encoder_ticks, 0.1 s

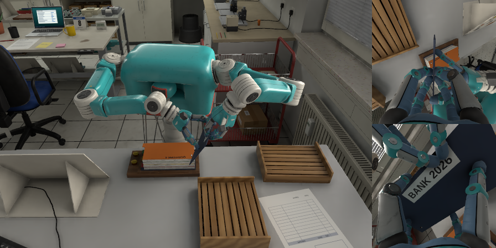R joints 89 17 -64 92 -104 40 7, 411 220 959, 7 86 -51, -1 -51 -86, 109, tips 0 -62 124, 88 0 115, 0 60 124, -83 0 118. L joints 77 71 -44 96 -61 92 -1, 468 247 1006, -4 -49 -87, 66 -67 35, 6, tips 0 9 123, 10 0 123, 0 -11 123, -9 0 123. Torso joints 321. Base. Camera 1230 325 1583, -80 -17 -57, -19 98 -2
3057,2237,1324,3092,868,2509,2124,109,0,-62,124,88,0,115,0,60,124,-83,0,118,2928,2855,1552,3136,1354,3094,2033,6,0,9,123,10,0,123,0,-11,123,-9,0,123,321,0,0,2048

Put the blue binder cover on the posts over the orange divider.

3057,2236,1323,3090,871,2510,2123,94,0,-47,125,85,0,118,0,40,124,-79,0,120,2937,2860,1556,3123,1362,3109,2028,15,0,15,122,15,0,123,0,-16,122,-15,0,122,321,0,0,2048
